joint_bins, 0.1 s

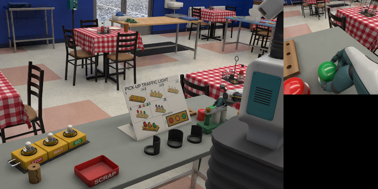R joints 17 41 52 44 -28 45, 500 -628 47, 50 29 -82, 50 -87 0, 34, tips 15 12 124, 15 78 125, 7 44 72, -10 41 64, -21 39 58. Torso joints 450. Base. Camera -322 1088 854, 59 -72 -37, -76 -65 4

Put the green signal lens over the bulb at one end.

124 131 136 125 125 136 49 128 130 127 128 126 128 128 128 126 128 128 127 128 128 128 128 128 128 128
